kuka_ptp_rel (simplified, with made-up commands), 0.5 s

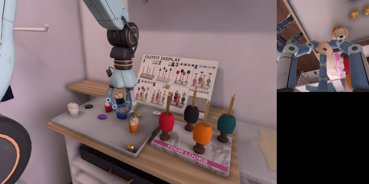R joints 21 7 123 3 46 48, 348 -132 128, 0 0 -100, 32 -95 0, 31, tips 0 -21 146, 22 13 146, -20 12 146. Torso joints 303. Base. Camera -143 -244 385, 93 11 -36, 13 -99 3

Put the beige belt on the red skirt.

PTP_REL {A1 11.20, A2 -0.47, A3 -13.01, A4 0.68, A5 13.83, A6 4.93}
GRIP(15.6)
